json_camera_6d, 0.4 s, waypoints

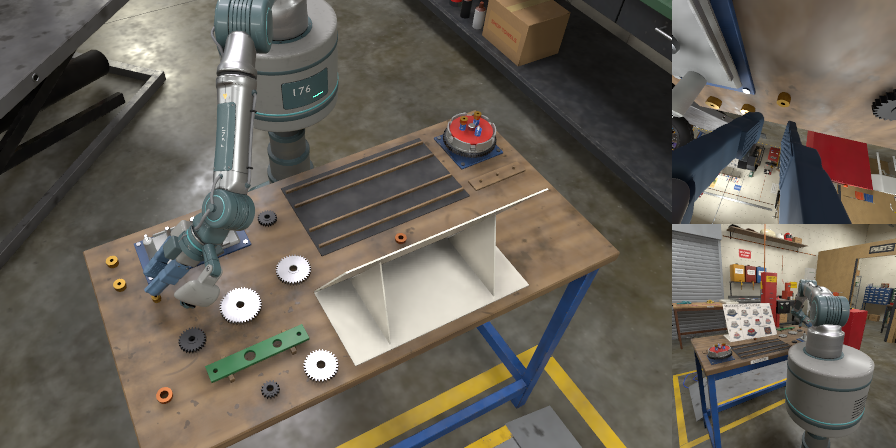R -372 129 1236, -68 62 38, 32 72 -61, 27. Base. Camera 1084, -1 -64 -77
{"arm": {"position": [-0.372, 0.129, 1.236], "rotation": [0.656, 0.297, 0.694, 0.320, 0.723, -0.612], "gripper": 0.027}, "base": [0.000, 0.000, 0.000]}

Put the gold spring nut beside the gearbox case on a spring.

{"arm": {"position": [-0.382, 0.159, 1.262], "rotation": [0.618, 0.236, 0.750, 0.438, 0.689, -0.578], "gripper": 0.027}, "base": [0.000, 0.000, 0.000]}
